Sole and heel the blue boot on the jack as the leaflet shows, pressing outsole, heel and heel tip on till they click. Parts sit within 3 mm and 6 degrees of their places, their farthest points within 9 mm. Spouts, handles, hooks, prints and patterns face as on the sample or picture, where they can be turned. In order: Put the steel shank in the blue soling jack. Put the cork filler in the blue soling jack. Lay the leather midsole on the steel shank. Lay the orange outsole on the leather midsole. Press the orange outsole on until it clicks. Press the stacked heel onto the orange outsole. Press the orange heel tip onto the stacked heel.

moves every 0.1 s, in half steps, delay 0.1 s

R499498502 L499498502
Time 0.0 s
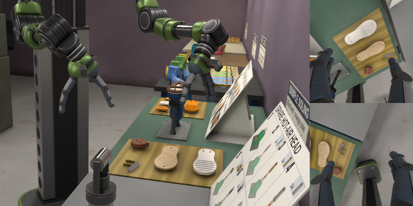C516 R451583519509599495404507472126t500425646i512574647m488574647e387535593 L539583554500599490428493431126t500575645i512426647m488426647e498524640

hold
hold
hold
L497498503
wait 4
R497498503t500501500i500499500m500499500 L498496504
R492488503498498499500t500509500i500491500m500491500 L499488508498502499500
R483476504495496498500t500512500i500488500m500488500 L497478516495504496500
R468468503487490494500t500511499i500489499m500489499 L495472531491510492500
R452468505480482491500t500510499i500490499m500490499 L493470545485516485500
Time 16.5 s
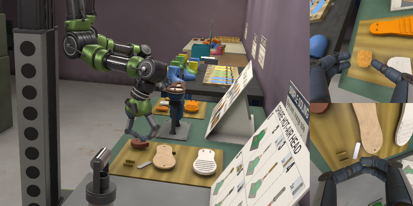C516 R496617536523595480592472474000t500494629i512505630m488505630e431548594 L522620743568571519492533406043t500530631i512470633m488470633e415548708

R495516491507510505500t500491501i500509501m500509501
R495526487512516507500t500488501i500512501m500512501 Lt500501500
R495534482519524512500
R494542480521530516500
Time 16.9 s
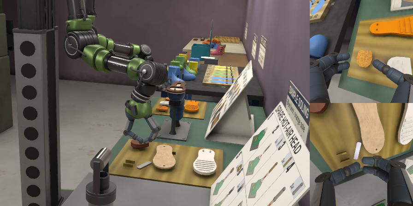C516 R496619535520596482592475469007t500487629i512512630m488511631e434547592 L522620743568571519492533406048t500533630i512468632m488468632e415548708

R494546478524532519500t500498500
R496546479524534519500
R495544481522532519500
R497540488517524516500
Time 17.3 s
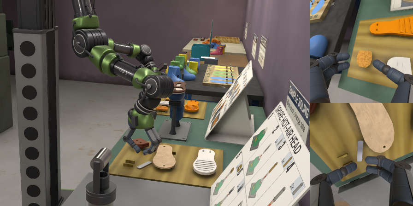C516 R495627532508599492586489451017t500482629i512517631m488516631e444543582 L522620743568571519492533406049t500533630i512468631m488468631e415548708

R495538491510516511500
R496534498507508505500
R497530501
R497524501
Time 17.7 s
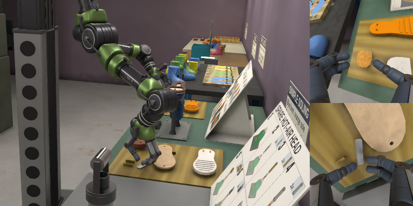C516 R494634530500600500580500441018t500482629i512517631m488517631e453538572 L522620743568571519492533406049t500533630i512468631m488468631e415548708

R497516501
R497508501
hold
hold
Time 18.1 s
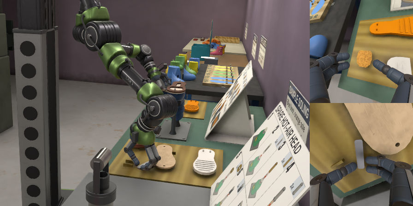C516 R494638530500600500580500440018t500482629i512517631m488517631e455536570 L522620743568571519492533406049t500533630i512468631m488468631e415548708

Rt500505500i500495500m500495500
hold
Rt500505500i500495500m500495500
Rt500505500i500495500m500494500
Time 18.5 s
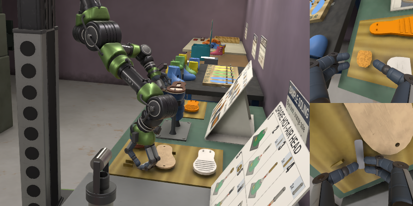C516 R494638530500600500580500440010t500486629i512513631m488513631e455536570 L522620743568571519492533406049t500533630i512468631m488468631e415548708

Rt500500501i500495500m500497500
Rt500501499i500499499m500498499
Rt500502498i500498498m500498498
Rt500503498m500498498
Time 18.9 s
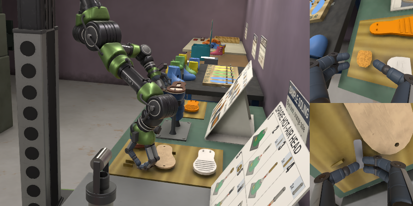C516 R494638530500600500580500440006t500488629i512511631m488511631e455536570 L522620743568571519492533406049t500533630i512468631m488468631e415548708

R498500499t500504498i500497498m500497498
R499500493t500504499
R497500486
R496500479
R494500473
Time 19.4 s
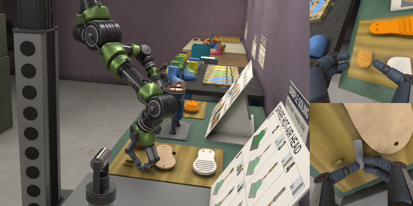C516 R494638529500600500580500440006t500488629i512511631m488511631e456535569 L522620743568571519492533406049t500533630i512468631m488468631e415548708

R495500472
R495502472
R496500474
R495500481t500502499i500498499m500497499
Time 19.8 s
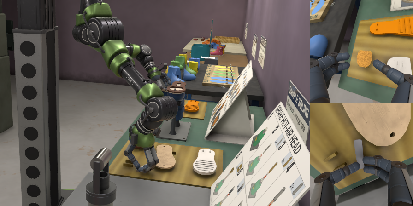C516 R494638524500600500580500440006t500488629i512511631m488511631e458532564 L522620743568571519492533406049t500533630i512468631m488468631e415548708

Rt500501500i500499500m500499500
Rt500499500i500501500m500501500
R498500499t500497500i500503500m500503500
Rt500495500i500504500m500504500
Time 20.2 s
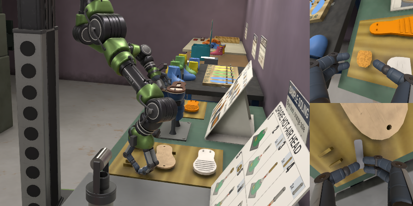C516 R493638522500600500580500440006t500488629i512511631m488512631e460529561 L522620743568571519492533406049t500533630i512468631m488468631e415548708

Rt500493501i500506500m500506500
Rt500493501
Rt500497500m500503499
Rt500499500
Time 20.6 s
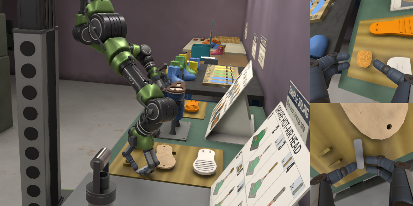C516 R493638522500600500580500440018t500481629i512517631m488517631e461529560 L522620743568571519492533406049t500533630i512468631m488468631e415548708

hold
R500498504
R504496511
R510494517
R513492521
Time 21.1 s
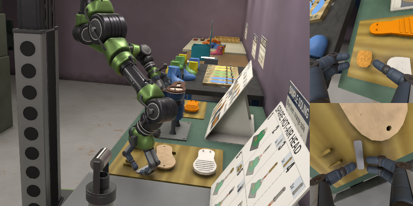C516 R494638522500600500580500440021t500480629i512518631m488518630e460529561 L522620743568571519492533406049t500533630i512468631m488468631e415548708

R512490518
R507494514
hold
hold
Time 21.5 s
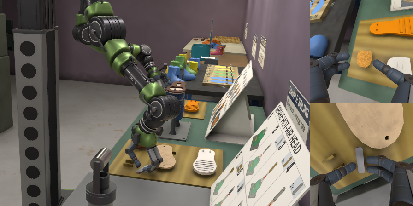C516 R496637525500600500580500440021t500480629i512518631m488518630e460531564 L522620743568571519492533406049t500533630i512468631m488468631e415548708

hold
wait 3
R499498502500506500500
R499498502500512500500
R497498501500520500500
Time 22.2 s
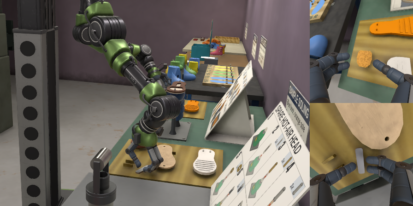C516 R496637525500600500580500440021t500480629i512518631m488518630e460531564 L522620743568571519492533406049t500533630i512468631m488468631e415548708

R498498499500528500500
R497498501500538500500
R498496499500544500500
R497498503500548500500
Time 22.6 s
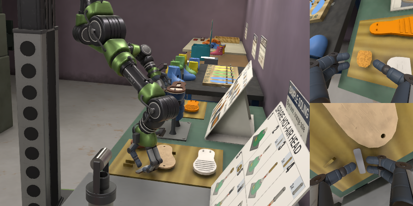C516 R496637525500600500570500429021t500480629i512518631m488518630e460531563 L522620743568571519492533406049t500533630i512468631m488468631e415548708

R497498501500548500500
R497498501500548500500
R497498501500548500500
R497498501500548500500
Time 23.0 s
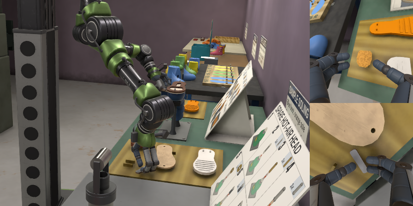C516 R496637525500600500548500412021t500480629i512518631m488518630e457531562 L522620743568571519492533406049t500533630i512468631m488468631e415548708

R497498501500548500500
R497498501500548500500
R497498501498548499500
R497498501498548499500
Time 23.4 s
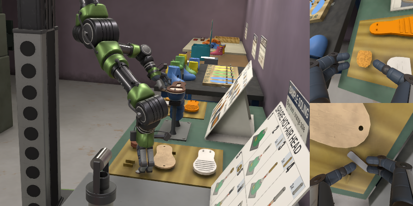C516 R496637525499600500522500402021t500480629i512518631m488518630e454533563 L522620743568571519492533406049t500533630i512468631m488468631e415548708

R497498501499548497500
R497498501501548498500
R497498501501548498500
R497498501500548500500
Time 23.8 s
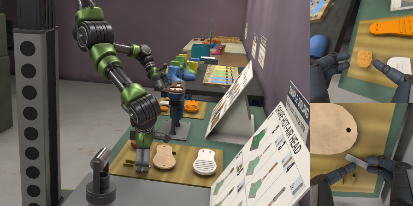C516 R496637525500600500494500400021t500480629i512518631m488518630e449537566 L522620743568571519492533406049t500533630i512468631m488468631e415548708

R497498501500548500500
R497498501500548500500
R497498501500548500500
R497498501498548499500
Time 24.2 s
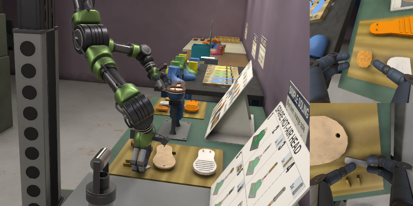C516 R496637525500600500466500406021t500480629i512518631m488518630e445539569 L522620743568571519492533406049t500533630i512468631m488468631e415548708

R497500501498548499500
R497498501498548499500
R497498501501548498500
R497498501501548498500
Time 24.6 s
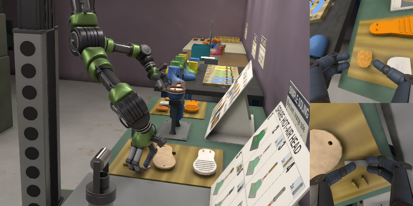C516 R496637525499600500441499419021t500480629i512518631m488518630e441542574 L522620743568571519492533406049t500533630i512468631m488468631e415548708

R499498502501548498500
R499500502500548500500
R497498501500548500500
R497498501498548499500
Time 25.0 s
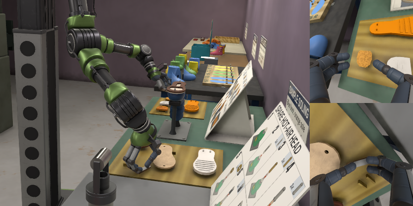C516 R496637525500600500421500438021t500480629i512518631m488518630e437544578 L522620743568571519492533406049t500533630i512468631m488468631e415548708

R497498501498548499500
R497500501498548499500
R497498501500548500500
R497498501500548500500
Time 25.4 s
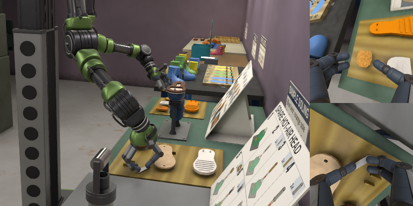C516 R495637525500600500407500463021t500480629i512518631m488518630e434546583 L522620743568571519492533406049t500533630i512468631m488468631e415548708

R500498500500548500500
R499500502500548500500
R497500501498548499500
R497498501498548499500
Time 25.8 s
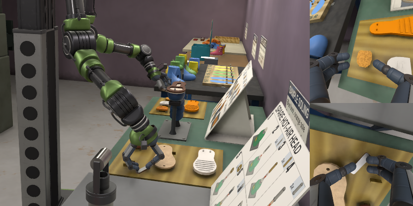C516 R495637525500600501401500490021t500480629i512518631m488518630e432547587 L522620743568571519492533406049t500533630i512468631m488468631e415548708

R497498501498548499500
R500498500500548500500
R497500501500548500500
R498498499500548500500
